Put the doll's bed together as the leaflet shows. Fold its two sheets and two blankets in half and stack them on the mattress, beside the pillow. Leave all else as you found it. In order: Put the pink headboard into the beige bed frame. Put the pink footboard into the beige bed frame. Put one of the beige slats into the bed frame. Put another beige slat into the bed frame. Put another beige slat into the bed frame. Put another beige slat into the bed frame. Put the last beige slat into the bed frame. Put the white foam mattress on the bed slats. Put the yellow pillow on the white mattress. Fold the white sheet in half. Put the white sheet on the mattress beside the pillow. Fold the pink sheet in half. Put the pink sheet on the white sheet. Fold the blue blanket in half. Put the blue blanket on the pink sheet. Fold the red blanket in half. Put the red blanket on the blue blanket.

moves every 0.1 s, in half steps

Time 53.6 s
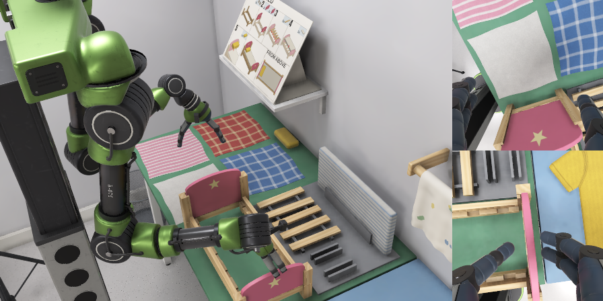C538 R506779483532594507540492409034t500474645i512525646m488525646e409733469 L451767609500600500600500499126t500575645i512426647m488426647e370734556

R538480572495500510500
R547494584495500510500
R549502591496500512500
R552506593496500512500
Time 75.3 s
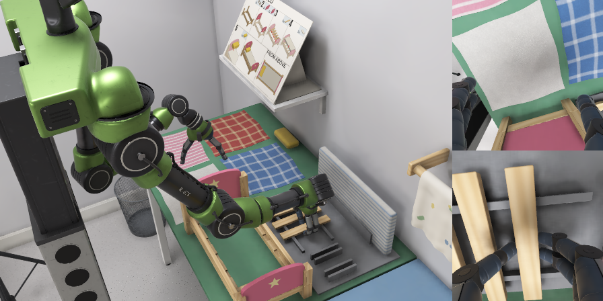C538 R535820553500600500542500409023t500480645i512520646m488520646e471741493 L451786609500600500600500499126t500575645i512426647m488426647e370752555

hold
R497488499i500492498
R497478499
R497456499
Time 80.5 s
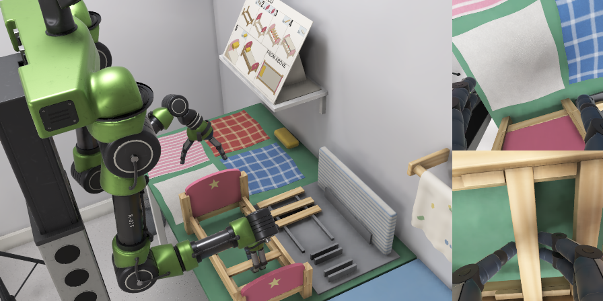C538 R491810509500600500542500409023t500479645i512520646m488520646e418753462 L451786609500600500600500499126t500575645i512426647m488426647e370752556

R500502500
R500504500
hold
hold
hold
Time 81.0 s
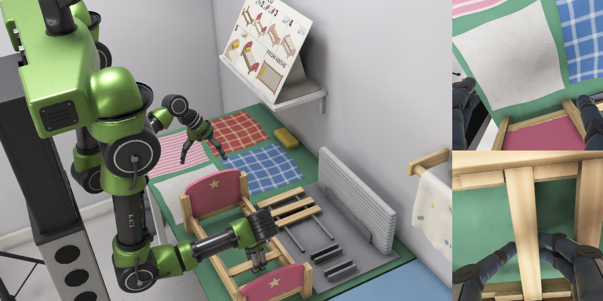C538 R491810509500600500542500409023t500479645i512520646m488520646e418753462 L451786609500600500600500499126t500575645i512426647m488426647e370752556

Rt500508498i500493498m500494499
Rt500503499i500497499m500498499
Rt500499500i500501500m500501500
Rt500498500i500502500m500502500
Rt500497500i500503500m500503500
hold
R497500499m500501500
Rt500499500i500501500
hold
Rm500501500
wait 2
R499492504
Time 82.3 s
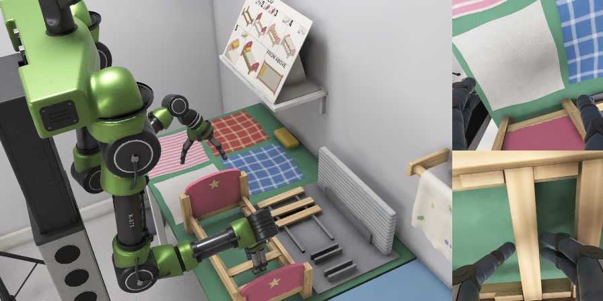C538 R491810509500600500542500409032t500475645i512524647m488524646e418753462 L451786609500600500600500499126t500575645i512426647m488426647e370752556

R503482509
R509466520
R516454530
R527452550
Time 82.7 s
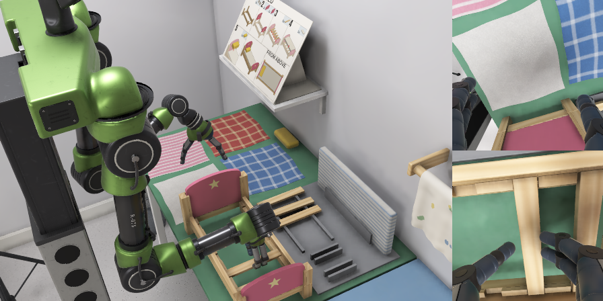C538 R492807511500600500542500409032t500475645i512524647m488524646e420753463 L451786609500600500600500499126t500575645i512426647m488426647e370752556

R538458565
R548472581
R555484589
R558490594
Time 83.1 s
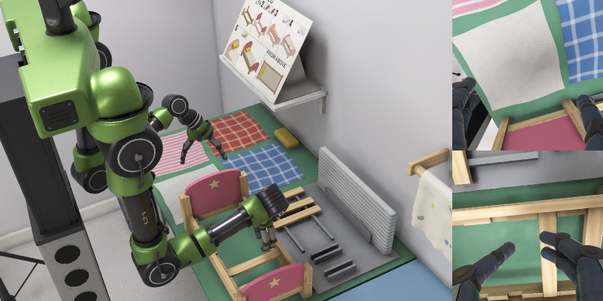C538 R500801524500600500542500409032t500475645i512524647m488524646e432754468 L451786609500600500600500499126t500575645i512426647m488426647e370752556

R559492596
R559496596
R559498596
R560506594
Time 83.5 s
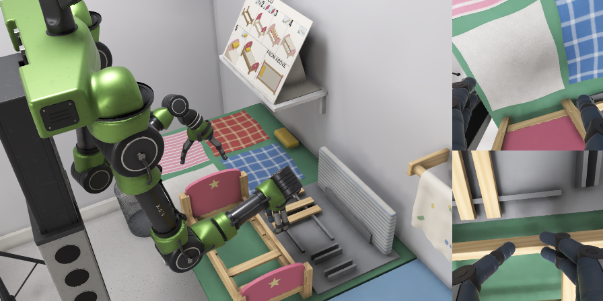C538 R510800541500600499542500409032t500475645i512524647m488524646e446752477 L451786609500600500600500499126t500575645i512426647m488426647e370752556

R561514589
R560528586
R558540580
R553544573
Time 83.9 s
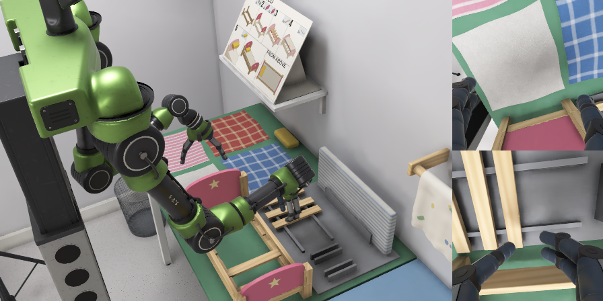C538 R521804555500600499542500409032t500475645i512524647m488524646e459747488 L451786609500600500600500499126t500575645i512426647m488426647e370752556

R548542562
R536534545
R525524530
hold
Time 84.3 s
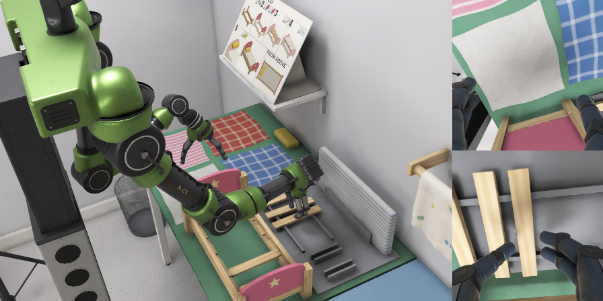C538 R528811564500600500542500409032t500475645i512524647m488524646e468741496 L451786609500600500600500499126t500575645i512426647m488426647e370752555

R504504505
hold
hold
hold
R499508498
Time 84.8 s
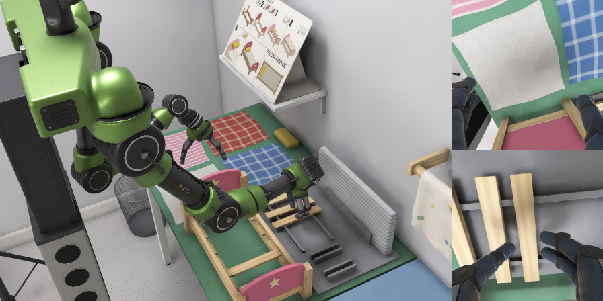C538 R529812565500600500542500409032t500475645i512524647m488524646e469741497 L451786609500600500600500499126t500575645i512426647m488426647e370752555

R499520498
R501532497
R501538496500498500500
R501534497
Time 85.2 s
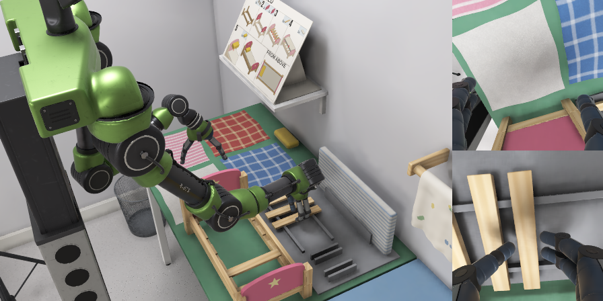C538 R529816565500600500542500409032t500475645i512524647m488524646e470740498 L451786609500600500600500499126t500575645i512426647m488426647e370752555

R499524498
R499512498
hold
hold
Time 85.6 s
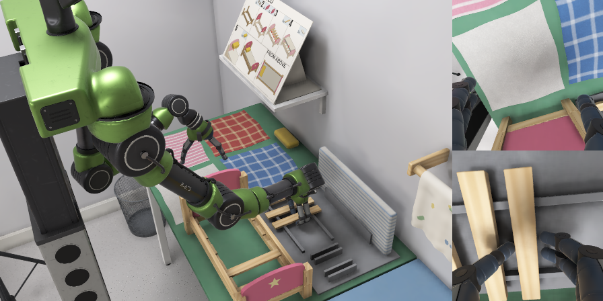C538 R529819565500600500543500410032t500475645i512524647m488524646e471739498 L451786609500600500600500499126t500575645i512426647m488426647e370752555

hold
Rt500505500i500495500m500496500
hold
Rt500505500i500495500m500496500
Rt500500499i500499500m500496500
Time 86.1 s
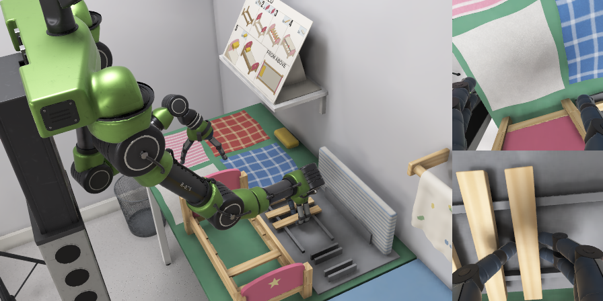C538 R529819565500600500543500410026t500478646i512521647m488521647e471739498 L451786609500600500600500499126t500575645i512426647m488426647e370752555

Rt500503499i500498499m500499500
Rt500507498i500495498m500496499
Rt500512497i500492498m500494498
Rt500511496i500491497m500492497
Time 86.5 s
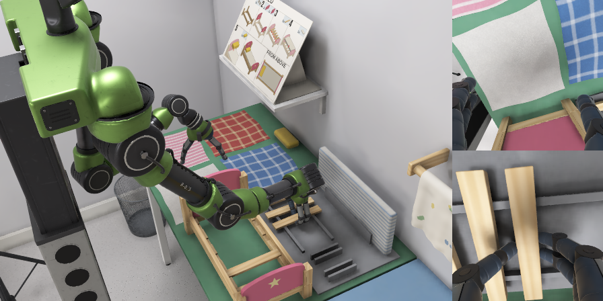C538 R529820565500600500543500410023t500480645i512520647m488521647e471739498 L451786609500600500600500499126t500575645i512426647m488426647e370752555

hold
Ri500490497
Rt500510497
hold
hold
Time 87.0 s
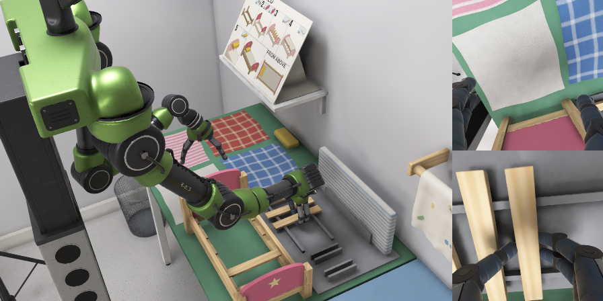C538 R529820565500600500543500410023t500480645i512520646m488521646e471739498 L451786609500600500600500499126t500575645i512426647m488426647e370752555

R497490499
R497478499
R497458499
R497438499
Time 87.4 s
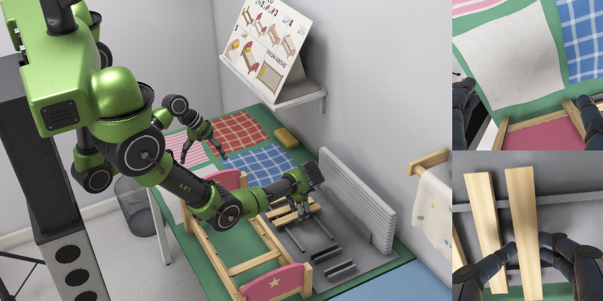C538 R529815565500600500543500410023t500480645i512520646m488520646e470740498 L451786609500600500600500499126t500575645i512426647m488426647e370752555

R494422494
R487418487
R470430474
R456448462
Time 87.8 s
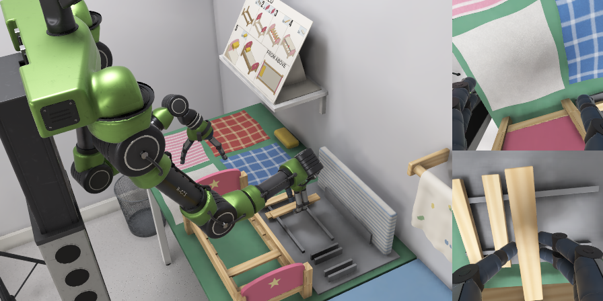C538 R526803562500600500543500410023t500480645i512520646m488520646e466743494 L451786609500600500600500499126t500575645i512426647m488426647e370752555

R438470447
R427484438
R421492431
R418496430
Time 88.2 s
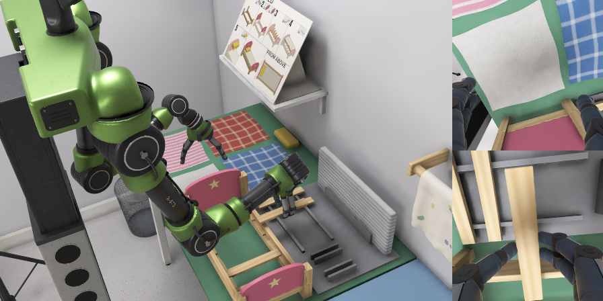C538 R515800553501600500543500410023t500480645i512520646m488520646e455749486 L451786609500600500600500499126t500575645i512426647m488426647e370752555

R418498430
R418498430
R418498430
R417498428
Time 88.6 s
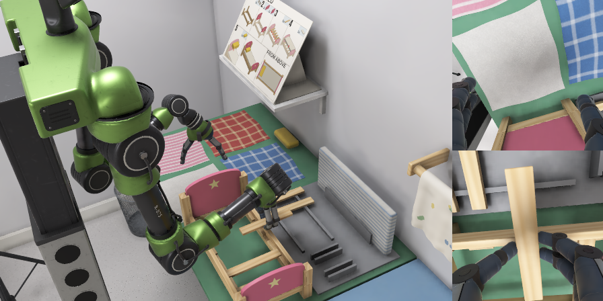C538 R501800541500600500543500410023t500480645i512520646m488520646e441753475 L451786609500600500600500499126t500575645i512426647m488426647e370752556

R418502430500502500500
R421506431
R427514440
R438520447
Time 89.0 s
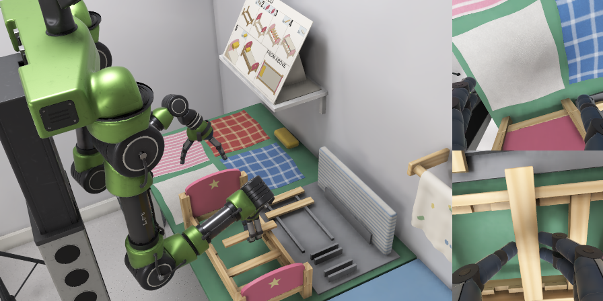C538 R488801530501600501542500409023t500480645i512520646m488520646e427754464 L451786609500600500600500499126t500575645i512426647m488426647e370752556

R453520461
R468516473
hold
hold
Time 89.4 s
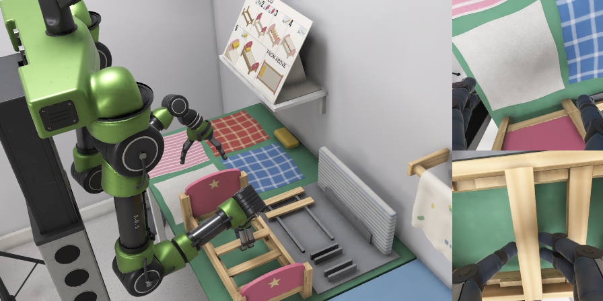C538 R483804526500600500542500409023t500480645i512520646m488520646e420753460 L451786609500600500600500499126t500575645i512426647m488426647e370752556

R497500499
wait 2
R497502499
R498506501
R498510501
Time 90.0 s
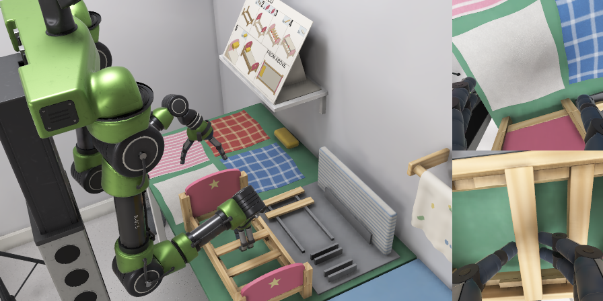C538 R483804526500600500542500409023t500480645i512520646m488520646e420753460 L451786609500600500600500499126t500575645i512426647m488426647e370752556

R498512501
R500514500
R500514500
R500514500
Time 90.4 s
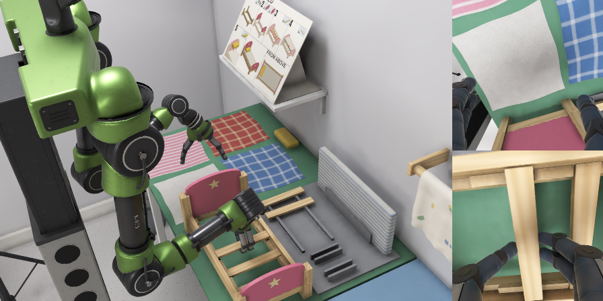C538 R483807526500600500542500409023t500480645i512520646m488520646e420753460 L451786609500600500600500499126t500575645i512426647m488426647e370752556

R497512499
R497512499
R497510499
R499508498
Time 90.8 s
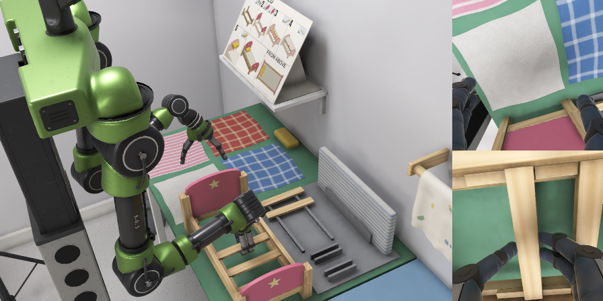C538 R483809526500600500542500409023t500480645i512520646m488520646e420753460 L451786609500600500600500499126t500575645i512426647m488426647e370752556

R499506498
hold
R498502501
hold
hold
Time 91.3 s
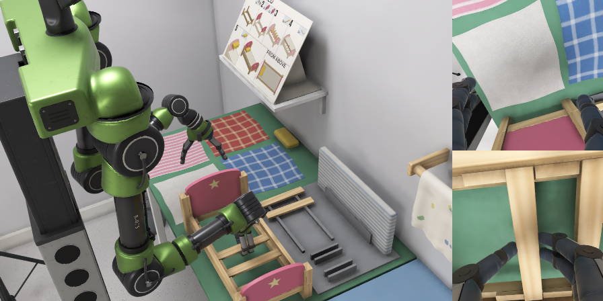C538 R483810526500600500542500409023t500480645i512520646m488520646e420753460 L451786609500600500600500499126t500575645i512426647m488426647e370752556

hold
Rt500506498i500494498m500495498
Rt500501500i500499500m500499500
Rt500499500i500501500m500501500
Rt500498500i500502500m500502500
Rt500497500i500503500m500504500
Rt500497500i500503500
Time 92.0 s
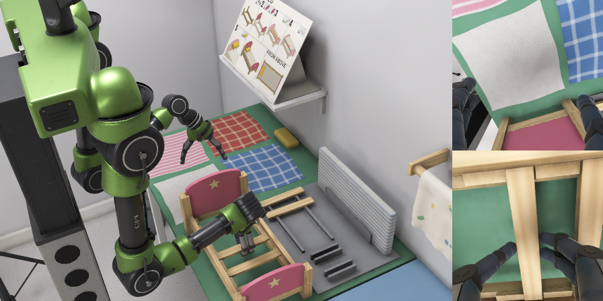C538 R483810526500600500542500409028t500477645i512523647m488523646e420753460 L451786609500600500600500499126t500575645i512426647m488426647e370752556

R499500498t500497500m500502500
Ri500502500
Rt500498500
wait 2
R501492502
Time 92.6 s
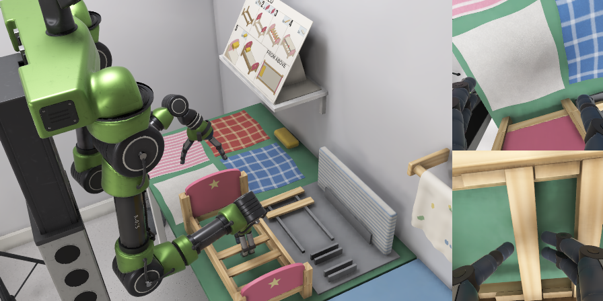C538 R483810526500600500542500409035t500474645i512526647m488525646e420753460 L451786609500600500600500499126t500575645i512426647m488426647e370752556

R503482508
R510466518
R518454528
R530452545500502500500
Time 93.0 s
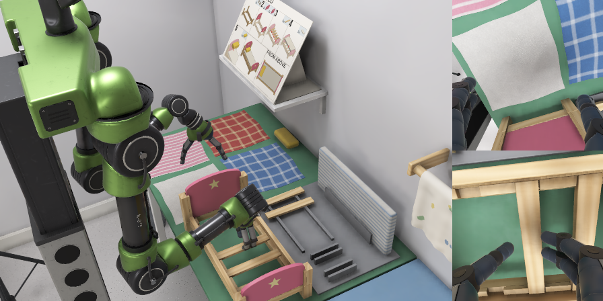C538 R485805529500600500542500409035t500473645i512526647m488525646e422754461 L451786609500600500600500499126t500575645i512426647m488426647e370752556

R540460558
R553472573
R562482581500502500500
R566490586
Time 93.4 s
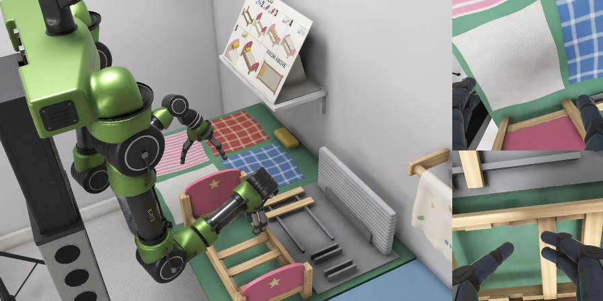C538 R494800542500600500541500409035t500473645i512526647m488525646e433754470 L451786609500600500600500499126t500575645i512426647m488426647e370752556

R566494586500502500500
R566496586500502500500
R566498586
R565506584502502499500
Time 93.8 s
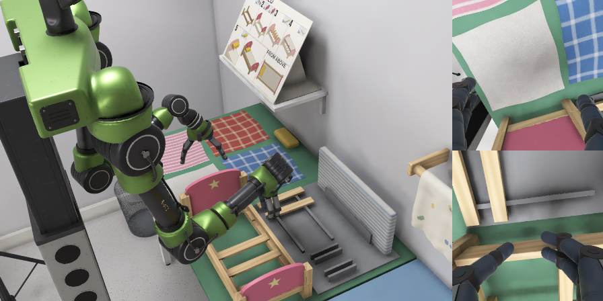C538 R506800556500600499540499408035t500473645i512526647m488525646e447752482 L451786609500600500600500499126t500575645i512426647m488426647e370752556

R567516581502502499500
R565530575
R564540572
R559544563
